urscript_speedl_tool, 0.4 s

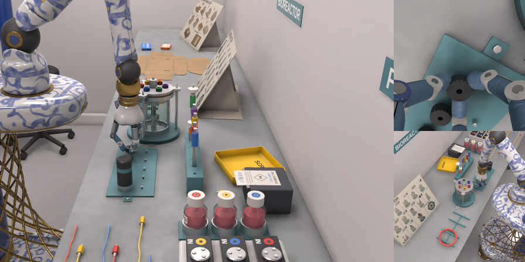R -194 638 1278, -1 100 0, 100 1 1, 21, tips 0 -19 146, 16 9 146, -16 9 146. Base. Camera 668, 1 41 91, 100 -3 0

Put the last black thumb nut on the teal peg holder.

speedl(in_tool([-0.001, 0.000, 0.017, -0.01, 0.01, 0.03]), a=5)
rq_move(244)
set_thumb([0.000, -0.006, 0.003])
set_index([0.005, 0.006, 0.005])
set_middle([-0.006, 0.004, 0.005])
set_base([0.000, 0.000, 0.000])
